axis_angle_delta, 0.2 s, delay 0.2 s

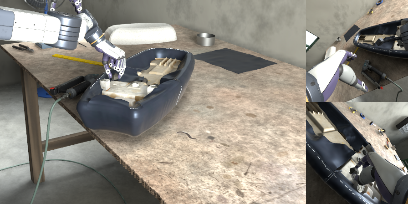R 669 52 147, 0 0 -100, 83 -56 0, 8, tips 17 31 124, 16 63 125, 7 45 63, -10 43 56, -22 42 51. L 584 295 342, 0 0 -100, -100 0 0, 96, tips 15 12 123, 21 -106 124, 4 -106 125, -13 -107 122, -28 -104 102. Base. Camera -43 -1311 677, 50 78 -38, 84 -54 2

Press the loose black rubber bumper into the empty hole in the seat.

right position: -0.1 0.1 -1.8; rotation: 0.70 0.04 0.71 0.7; gripper: 0.0; thumb: 0.2 1.6 -0.5; index: 0.2 -1.6 -0.6; middle: 0.0 0.0 0.0; ring: 0.0 0.0 0.0; little: 0.0 0.0 0.0
left position: 0.0 0.0 0.0
base: 0.0 0.0 0.0
